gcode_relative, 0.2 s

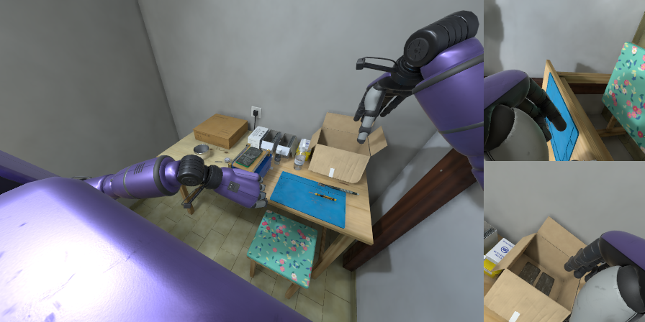R 907 -124 363, 0 0 -100, 100 0 0, 168, tips 26 -18 216, 37 182 218, 7 183 219, -22 184 213, -49 181 180. L 586 219 75, 68 -4 -74, 5 100 0, 38, tips 26 -37 209, 27 -126 211, 11 -76 130, -17 -70 116, -37 -69 104. Camera 135 39 693, 68 35 -65, 46 -89 -1

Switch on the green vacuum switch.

T2 G91 G1 X7.8 Y-0.1 Z-0.9 A-0.2 B-0.2 C0.0 S37.6
